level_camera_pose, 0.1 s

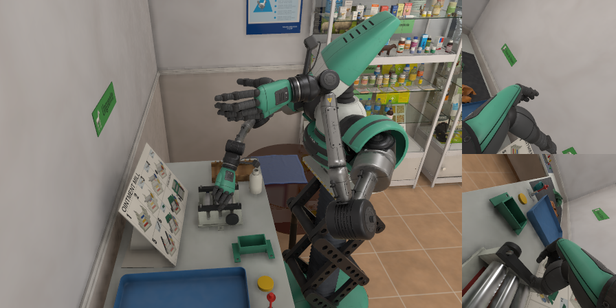R -58 866 1017, -44 90 -7, 9 -4 -100, 16, tips 15 25 124, 15 69 125, 6 43 73, -10 41 64, -22 39 58. L -5 313 774, -90 11 43, 43 -4 90, 96, tips 15 12 123, 21 -106 124, 4 -106 125, -13 -107 122, -28 -104 102. Base. Camera 986, -1 53 85, 100 2 0
R485717504456590493509496400016t500500500i500500500m500500500r500500500l500500500 L499578444410511543543496590096t500500500i500500500m500500500r500500500l500500500 B500500500

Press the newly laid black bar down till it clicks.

R486719502463593496508499400016i500499500m500500501r500500501l501500502 L499578443
